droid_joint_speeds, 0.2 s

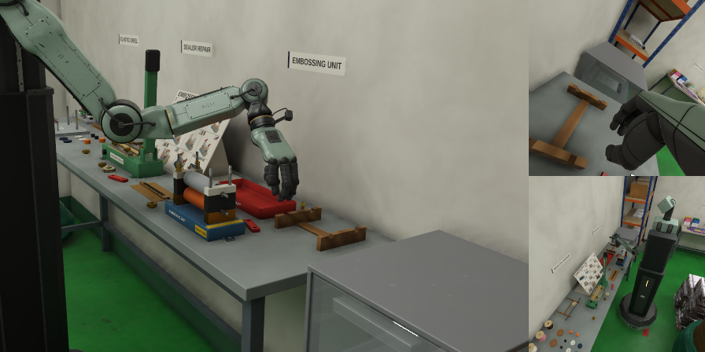R joints -67 32 76 -35 -95 69, 426 545 115, -1 2 -100, 99 -15 -1, 28, tips 19 33 148, 31 79 150, 8 80 150, -13 48 80. Torso joints 688. Base. Camera 1542 -279 534, -79 55 -26, 56 83 3

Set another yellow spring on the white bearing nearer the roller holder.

[-0.39, -0.21, 0.18, -0.16, -0.25, 0.39, 0.75, 0.000, 0.000, 0.000, 0.000, 0.000, 0.000, 0.000, 0.000, 0.000, 0.000, 0.000, 0.000, 0.000, 0.000, 0.000, 0.00]
